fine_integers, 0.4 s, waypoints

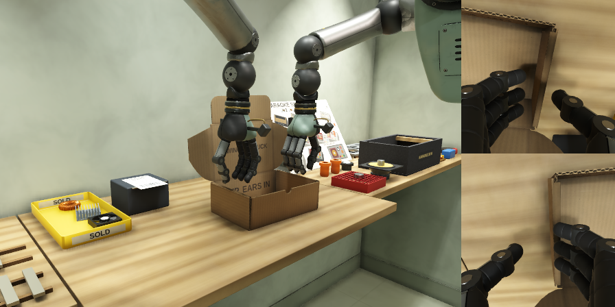R 505 -86 106, 1 -2 -100, 4 100 -2, 35, tips 0 -27 145, 23 26 147, 0 26 147, -23 26 146. L 515 159 116, 1 6 -100, -4 100 6, 30, tips 0 25 145, 23 -22 146, 0 -23 146, -23 -23 147. Base. Camera -105 673 321, 76 -62 -19, -63 -78 0
50509,-8555,10551,687,31300,-356,3467,0,-2661,14454,2303,2564,14655,0,2577,14671,-2303,2587,14638,51521,15939,11554,-592,31316,902,2988,0,2490,14502,2303,-2223,14633,0,-2268,14635,-2303,-2350,14675,0,0,0

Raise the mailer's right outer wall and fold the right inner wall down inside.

50499,-8701,9002,682,31298,-374,3493,0,-2706,14464,2303,2625,14656,0,2502,14674,-2303,2574,14645,51471,15874,11536,-615,31306,916,3066,0,2606,14489,2303,-2317,14574,0,-2299,14644,-2303,-2363,14632,7,0,2
